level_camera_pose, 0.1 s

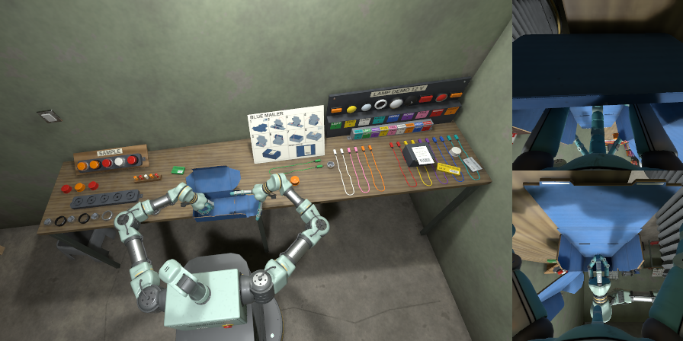R -188 1331 687, -74 67 -5, -28 -37 -89, 142, tips 0 -109 127, 96 55 129, -96 55 128. L -397 1370 671, 32 95 7, -53 11 84, 1, tips 0 8 146, 7 -4 146, -9 -5 147. Base. Camera 2238, -9 83 55, 99 10 0
R453833422426567495472463411142t500500500i500500500m500500500 L401842418532595507447511584001t500500500i500500500m500500500 B500500500

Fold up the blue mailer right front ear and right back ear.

R454833424426567494473463411142i500500499m500500499 L401845420532595507447512584017t500513505i511497504 B495505497
